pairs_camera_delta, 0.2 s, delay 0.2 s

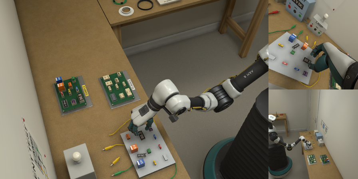R 31 167 1215, 1 60 80, -92 31 -23, 30, tips 15 24 124, 23 69 125, 6 69 125, -10 40 66, -21 39 59. Base. Camera 1140, -1 -60 -80

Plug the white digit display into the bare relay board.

position x=-1 y=+16 z=+21 grip=+1 thumb thumb_x=+0 thumb_y=+0 thumb_z=+0 index index_x=+0 index_y=+0 index_z=+0 middle middle_x=+0 middle_y=+0 middle_z=+0 ring ring_x=+0 ring_y=+0 ring_z=+0 little little_x=+1 little_y=+0 little_z=+0 | base forward=+0 left=+0 turn_left=+0.0
